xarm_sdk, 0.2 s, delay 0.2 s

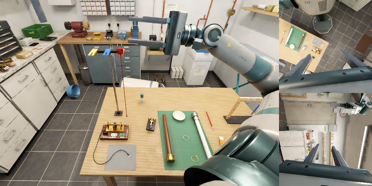R 514 -290 637, 59 80 8, 8 -16 98, 54. L 442 14 712, 0 0 -100, 0 100 0, 128. Camera 124 -51 750, 63 -43 -65, -57 -82 0
right.set_servo_cartesian([513.5, -290.2, 637.4, 85.5, -9.0, 144.1])
right.set_gripper_position(358)
left.set_servo_cartesian([442.5, 14.4, 712.0, 180.0, -0.1, -180.0])
left.set_gripper_position(850)

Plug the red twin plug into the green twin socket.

right.set_servo_cartesian([556.5, -299.7, 625.0, 67.7, -16.3, 140.1])
left.set_servo_cartesian([442.5, 14.4, 711.9, 180.0, -0.1, -180.0])
